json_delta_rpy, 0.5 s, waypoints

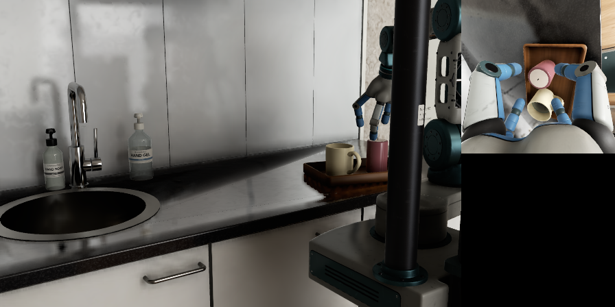R 442 -306 1040, 31 -14 -94, -44 86 -27, 89, tips 0 -54 157, 54 0 157, 0 54 157, -55 0 157. Camera -636 831 1286, 84 -50 -20, -51 -86 -2

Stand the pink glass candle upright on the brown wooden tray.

{"arm": {"position": {"x": -10.7, "y": 9.8, "z": 44.5}, "rotation": {"roll": 0.1, "pitch": 0.3, "yaw": 0.0}, "thumb": {"thumb_x": 0.0, "thumb_y": -0.5, "thumb_z": 0.0}, "index": {"index_x": 0.4, "index_y": 0.0, "index_z": 0.0}, "middle": {"middle_x": 0.0, "middle_y": 0.3, "middle_z": 0.0}, "ring": {"ring_x": -0.4, "ring_y": 0.0, "ring_z": 0.0}}}
